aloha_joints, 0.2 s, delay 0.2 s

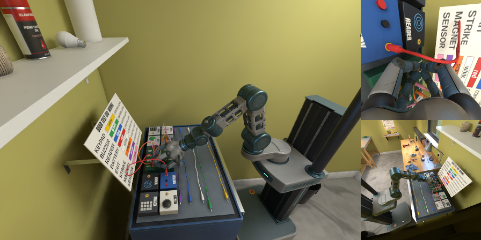R joints 3 -6 12 121 10 -8 53, 761 -34 1036, 81 -12 -57, 29 -76 58, 10, tips 0 -16 156, 13 0 156, 0 13 157, -18 0 157. Torso joints 594. Base. Camera 771 561 1676, -19 -81 -55, -97 23 -1
[0.052, -0.108, 0.213, 2.116, 0.167, -0.142, 0.927, 0.06, 0.000, -0.016, 0.156, 0.013, 0.000, 0.156, 0.000, 0.013, 0.157, -0.018, 0.000, 0.157, 0.594, 0.000, 0.000, 0.000]

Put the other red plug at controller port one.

[0.054, -0.107, 0.209, 2.115, 0.162, -0.129, 0.929, 0.00, 0.000, -0.016, 0.156, -0.012, 0.000, 0.139, 0.000, -0.013, 0.140, -0.018, 0.000, 0.157, 0.594, 0.000, 0.000, 0.000]
